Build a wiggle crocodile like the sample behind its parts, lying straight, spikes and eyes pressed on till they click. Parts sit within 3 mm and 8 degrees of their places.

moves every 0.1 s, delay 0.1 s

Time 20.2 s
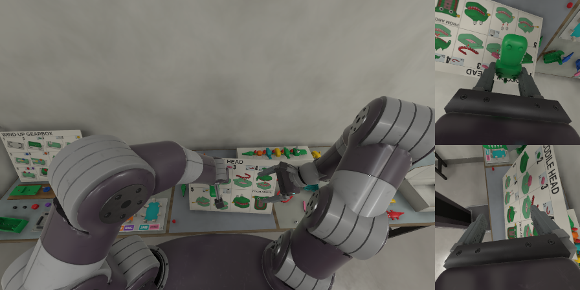C548 R543652328432573509495483599094e570545299 L498648335499591542400499498050e468544275 E498549

B501427500
B501426500
B501426500
B501426500
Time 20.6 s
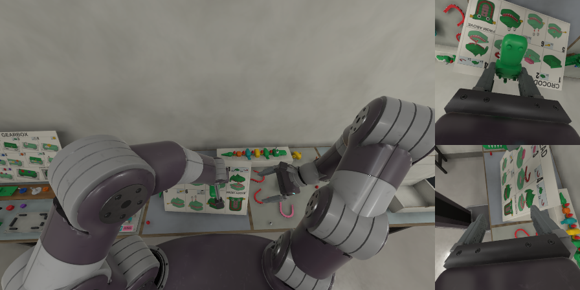C548 R543652328432573509495483599094e565545299 L498648335499591542400499498050e464544275 E498549

B501426500
B501427500
B501428500
B501429500
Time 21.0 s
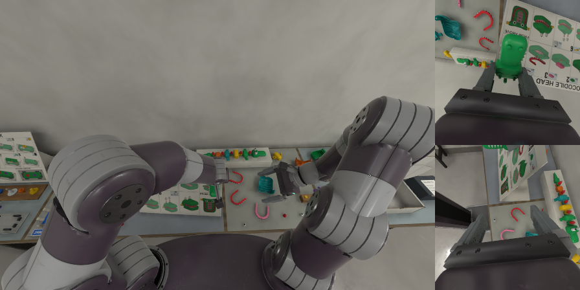C548 R543652328432573509495483599094e565545299 L498648335499591542400499498050e463544275 E498549

B501430500
B501432500
B501435500
B501437500
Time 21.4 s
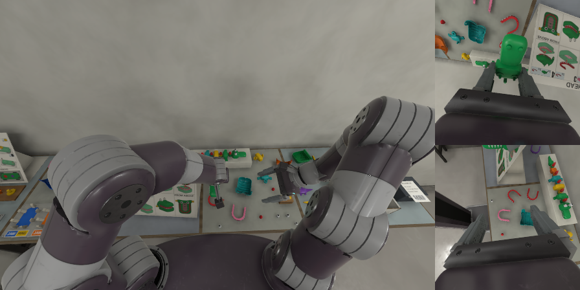C548 R543652328432573509495483599094e569545299 L498648335499591542400499498050e467544275 E498549

B501439500
B501442500
B500445500
B500448500
